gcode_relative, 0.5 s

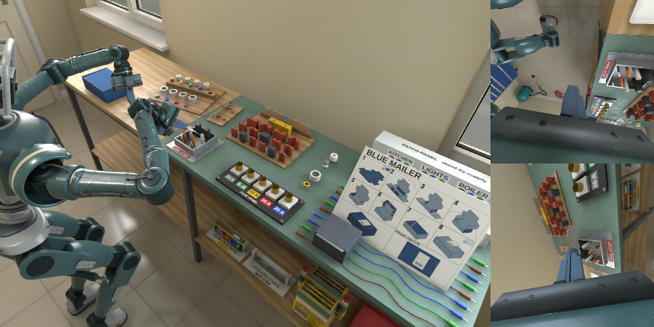R 523 -227 1072, 74 -2 -67, -67 2 -74, 0. L 481 46 1057, -20 -46 -86, 97 -23 -11, 0. Base. Camera -79 -1083 1810, 55 50 -67, 68 -73 1

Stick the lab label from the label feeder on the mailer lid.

T1 G91 G1 X0.0 Y0.0 Z0.0 A0.0 B0.0 C0.0 S0.2
M100 (base) 18.9 90.7 -0.1
